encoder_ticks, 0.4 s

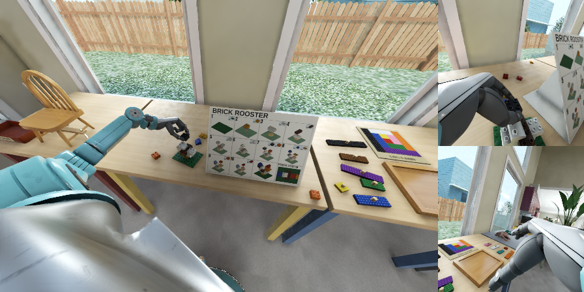R joints 31 13 13 128 -6 -78 41, 571 -393 313, 70 1 -71, 51 -70 50, 96, tips 15 -12 123, 21 106 124, 4 106 125. L joints 5 56 15 76 105 -59 -8, 479 485 115, 14 -70 -70, -98 -19 0, 14, tips 15 -26 124, 16 -67 125, 6 -44 63. Torso joints 251. Base. Head 36 46. Camera 156 47 584, 56 41 -72, 59 -81 0
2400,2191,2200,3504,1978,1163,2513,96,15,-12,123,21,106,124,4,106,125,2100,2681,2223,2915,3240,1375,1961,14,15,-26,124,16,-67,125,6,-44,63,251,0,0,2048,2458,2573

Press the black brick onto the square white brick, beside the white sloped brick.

2401,2191,2200,3504,1977,1163,2514,96,15,-12,123,21,106,124,4,106,125,2069,2676,2274,2849,3280,1309,1864,0,17,-43,119,18,-50,121,6,-44,63,251,0,0,2048,2458,2573
